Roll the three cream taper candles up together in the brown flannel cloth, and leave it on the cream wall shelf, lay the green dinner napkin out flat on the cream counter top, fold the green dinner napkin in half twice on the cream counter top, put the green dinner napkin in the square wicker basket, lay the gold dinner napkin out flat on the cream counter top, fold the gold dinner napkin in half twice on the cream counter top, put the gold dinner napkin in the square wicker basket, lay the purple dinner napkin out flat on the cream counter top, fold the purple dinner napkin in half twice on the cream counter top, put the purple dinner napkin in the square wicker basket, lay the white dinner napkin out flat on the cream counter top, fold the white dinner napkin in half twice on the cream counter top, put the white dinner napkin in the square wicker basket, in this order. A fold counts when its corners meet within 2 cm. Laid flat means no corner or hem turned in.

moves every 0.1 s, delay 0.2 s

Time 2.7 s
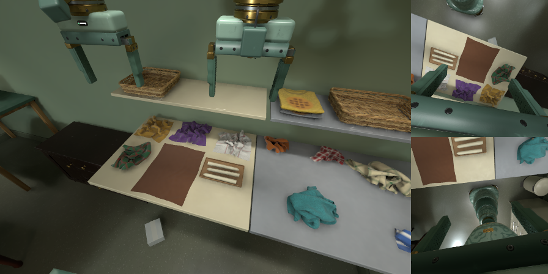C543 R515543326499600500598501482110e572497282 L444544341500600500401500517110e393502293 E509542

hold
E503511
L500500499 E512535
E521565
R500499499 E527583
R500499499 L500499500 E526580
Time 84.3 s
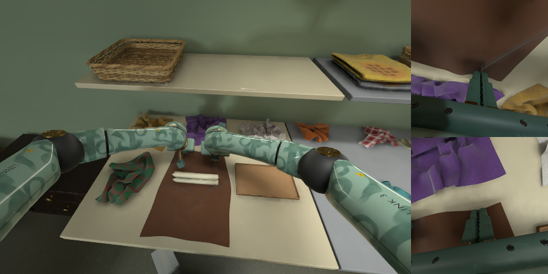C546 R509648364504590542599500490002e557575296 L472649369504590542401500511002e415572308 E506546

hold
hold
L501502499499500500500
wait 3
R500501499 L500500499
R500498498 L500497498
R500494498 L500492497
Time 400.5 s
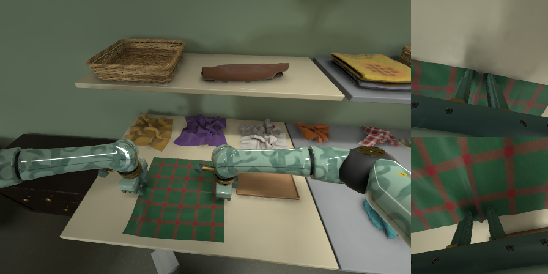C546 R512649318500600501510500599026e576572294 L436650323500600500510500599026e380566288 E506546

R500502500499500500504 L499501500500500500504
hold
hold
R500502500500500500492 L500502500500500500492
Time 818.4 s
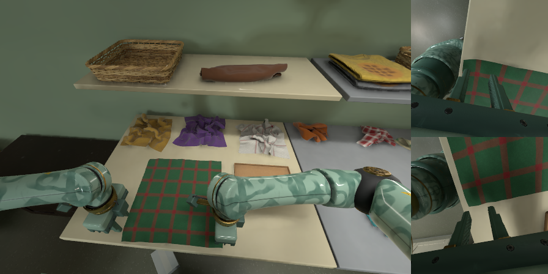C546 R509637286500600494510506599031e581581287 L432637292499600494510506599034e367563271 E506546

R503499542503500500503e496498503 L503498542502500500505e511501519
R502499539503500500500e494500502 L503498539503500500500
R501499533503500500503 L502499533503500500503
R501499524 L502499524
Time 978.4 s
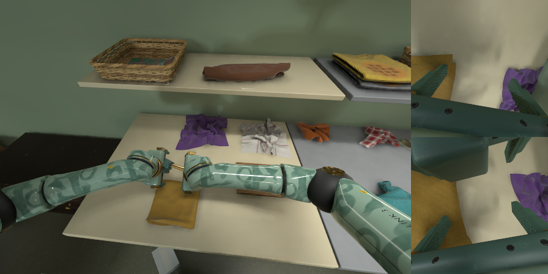C546 R478639337472580553510447584110e562584290 L455640341506585553510447584110e387587281 E506546

R509486493 L497483491
R514486489e517493501 L495483486
R516486485 L495483483
R514489486 L495486484
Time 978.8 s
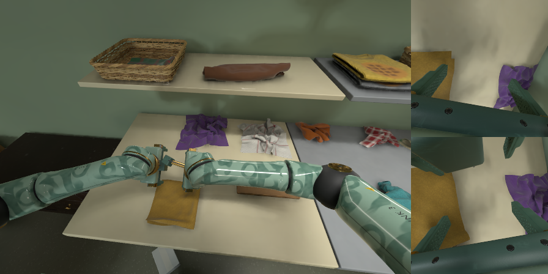C546 R480633335472580553510447584110e565582290 L455634339506585553509447584110e385585281 E506546

R511492490 L496491488
R506496495 L497496494
hold
hold
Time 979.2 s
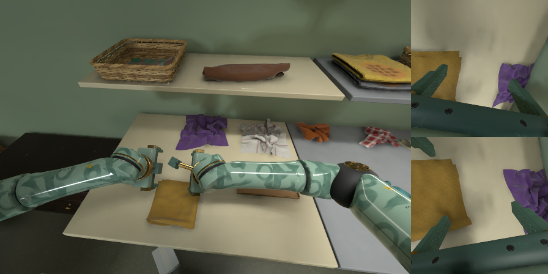C546 R486628330471580553510447584110e572580290 L452628333506585553509447584110e381582279 E506546

B499500500
B493500499
B481500499
B467500500
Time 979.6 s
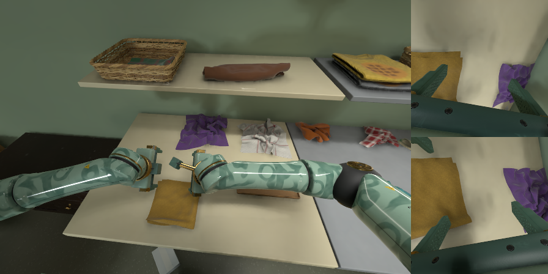C546 R486628330472580553510447584110e573580290 L452628332506585553509447584110e381582279 E506546

L500497496 B455500500
B447500499
B441500499
B439500499
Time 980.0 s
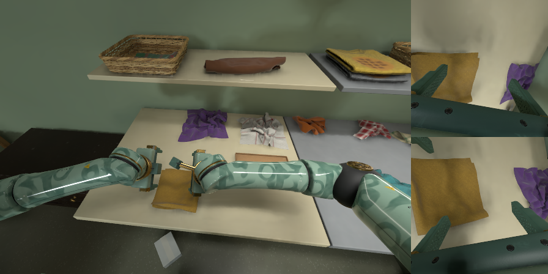C546 R486628330472580553510447584110e573580293 L452628332506585553509447584110e382582282 E506546

B441500499
B447500499
B456500499
B468500499
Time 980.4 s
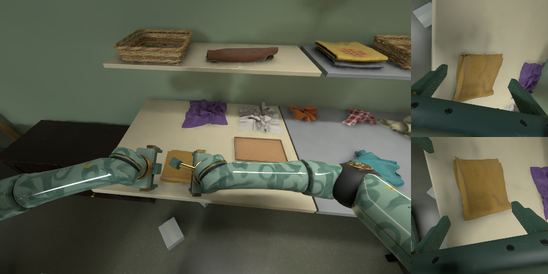C546 R486628330472580553510447584110e573580294 L452628332506585553509447584110e382582283 E506546

B481500500
hold
hold
hold
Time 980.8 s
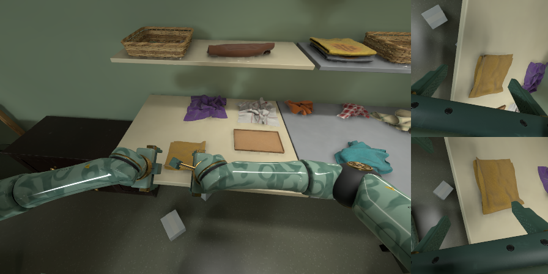C546 R486628330472580553510447584110e573580291 L452628332506584553509446584110e381582280 E506546

hold
hold
R500503501499500500500 L500503501499500500500
R499507503498500500500 L501508503498500500500
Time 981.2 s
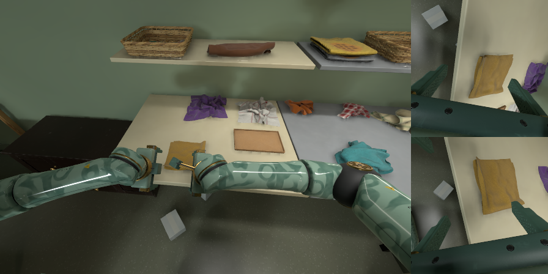C546 R486628330472580553510447584110e573580290 L452628332506585553509447584110e381582279 E506546

R499512505498500500500 L501513504498500500500
R499516507498499500500 L502517505497500500500
R498520509497499501500 L502521507497500500500
R498522510496500501500 L502524508497500501500
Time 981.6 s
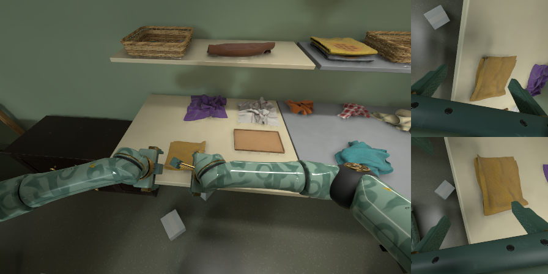C546 R486632331472581551510449586110e572581290 L453632333506586551509449586110e382583279 E506546

R498523510497500500500 L502525508497500501500
R498523509497500500500 L502524507497500500500
R499521507 L501522506497500500500
R500518506498500501500 L501518505498500500500
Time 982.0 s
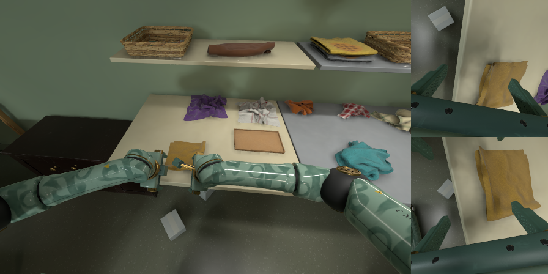C546 R485642336471583547509454588110e569583289 L454643337505589546510454588110e386586280 E506546

R500516504 L501516504
R501514503 L501514503
R501511502 L500512502
R500510501 L500510501
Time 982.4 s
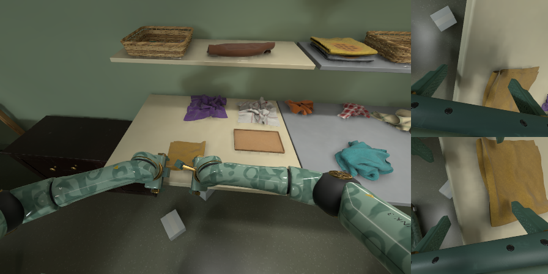C546 R485650338470584544510456589110e566586288 L454651339505590544510456589110e389589281 E506546

R500508501 L500508500
R500507500 L500506500
R500505500 L500505500
R500503500 L500503500
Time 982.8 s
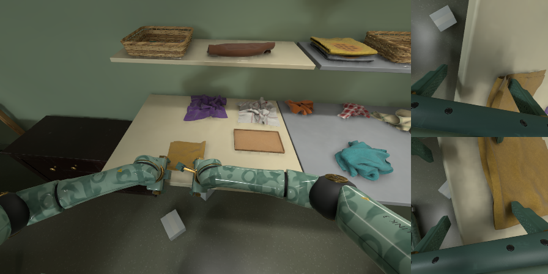C546 R485654339470584545510456589110e565588287 L454655340505590544510456589110e391591281 E506546

hold
L500501500
hold
hold
R500503499502500499500 L500502499502500500500
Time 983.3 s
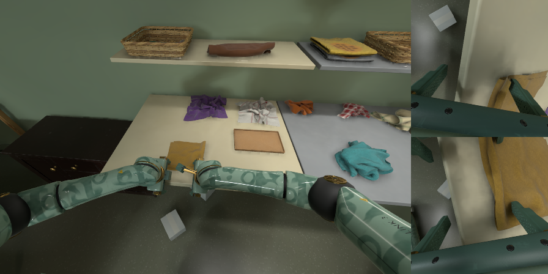C546 R485655340470584545510455589110e564588287 L454656340505589544510455589110e391591280 E506546

R500504498506500499500 L500503498506500499500
R500505496508500499500 L500504496509499499500
R500505494510500499500 L499505494510499499500
R499505493510500499500 L499505494511500499500
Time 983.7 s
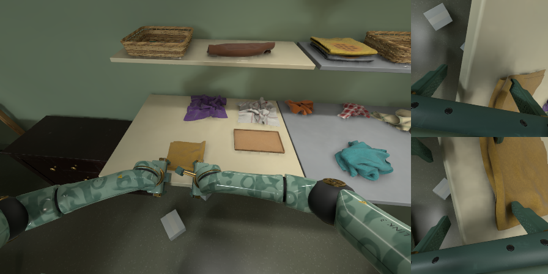C546 R485656339471581551509450586110e564590285 L454657340506586550509450586110e390592279 E506546

R499505493510500500500 L499505494511500499500
R499505493510500500500 L499505493510500499500
R500505493510500499500e499510490 L499505493510500499500
R500505493511500499500e498510490 L499505493510500499500
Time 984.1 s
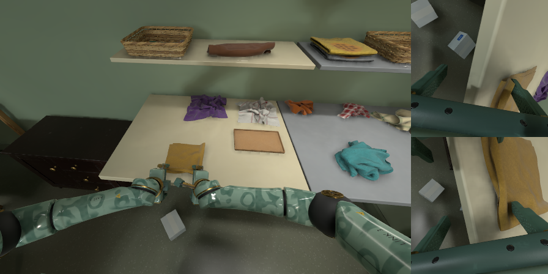C546 R485658337472573563508437577110e565595281 L454659338507577563508436577110e389595273 E506546

R499505493511500499500 L500505493510500499500
R499505493510500500500 L500505492510500499500
R500504494509500500500 L500505493509500499500
R500503495507501499500 L499504495508500499500
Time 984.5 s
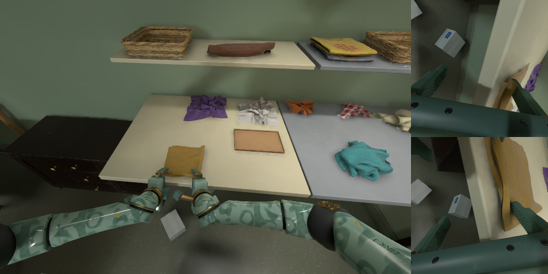C546 R484660334473562574506425566110e564600276 L453661335508566575507425566110e388598267 E506546

R500502497506501499500 L499503496506500500500
R500501498 L499502498503500500500
R500501499501500500500
L500501499
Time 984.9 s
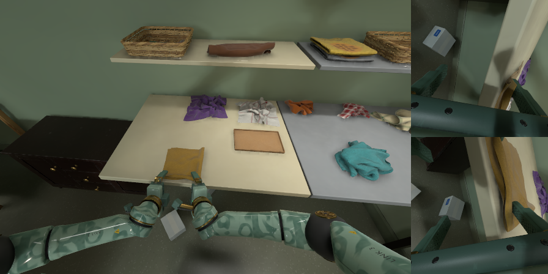C546 R484661333474554580506418557110e563603273 L453661333509557582506418557110e388600263 E506546

hold
R500500499500500500500
R500501498502500500500 L499502498502500500500
R500501497505500500500 L499502497505500500500
R500502495507500499500 L499502495507500499500
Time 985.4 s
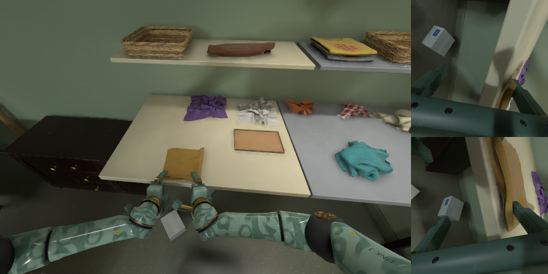C546 R484661332474554580506418557110e563604272 L453662333509557582506418556110e388601262 E506546

R499503494508500499500 L499503492507499499500
R499503493508500500500 L499503492508499499500
R500503492508500500500 L499503492508500499500
R500502493507500499500 L500503493506500500500
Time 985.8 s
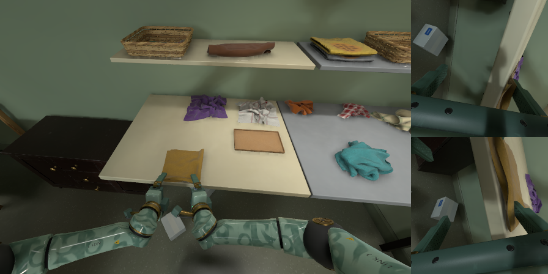C546 R484662331475546585505413548110e561606269 L453662331509548587505412548110e389603259 E506546

R499502493505500499500 L500502493504500500500
R499501494504500500500 L500502493504500499500e500501498
R499501495503500500500 L499502494504500499500
R500501496503500500500 L499502496503500500500
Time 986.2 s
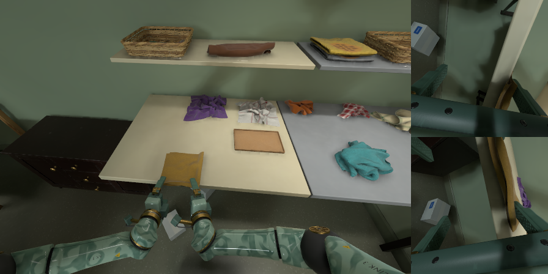C546 R484663328475537590504408539110e560609266 L453663329510539591504408539110e390605255 E506546

R500501497503500500500 L499502496502500500500
hold
R500500499
hold
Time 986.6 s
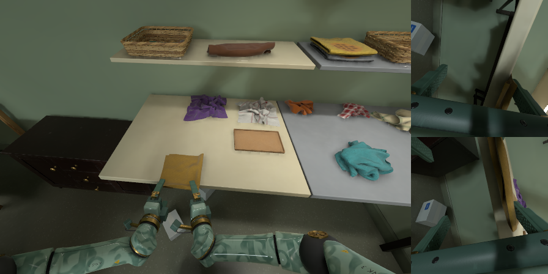C546 R484663326475532591503406534110e559610264 L453663327510534593504406534110e391605255 E506546

hold
R500500499 L500501498
R500500497
R500500496 L499501497
R500500497 L499501497
